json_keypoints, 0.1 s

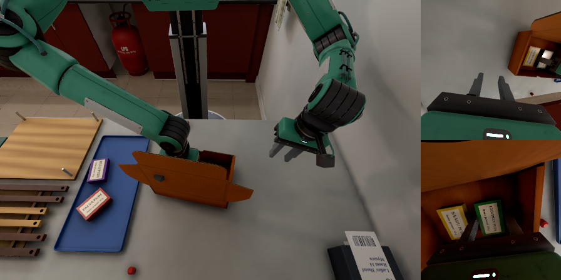R 566 -26 27, -1 0 -100, -28 -96 0, 60. L 601 260 160, -6 -20 -98, -25 -95 20, 35. Base. Camera 868 48 619, -58 4 -81, 6 100 0
{"right": {"points": [566.9, -26.1, 147.3, 577.4, 12.3, 27.2, 555.1, -64.7, 27.4]}, "left": {"points": [608.1, 283.3, 277.5, 594.3, 233.7, 165.7, 608.4, 285.7, 154.4]}, "base": [0.0, 0.0, 0.000]}

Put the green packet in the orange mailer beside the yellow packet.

{"right": {"points": [566.8, -26.2, 146.5, 579.4, 18.8, 26.4, 553.3, -71.4, 26.6]}, "left": {"points": [608.3, 283.2, 277.5, 594.5, 233.6, 165.7, 608.6, 285.6, 154.4]}, "base": [-0.1, 0.0, 0.000]}
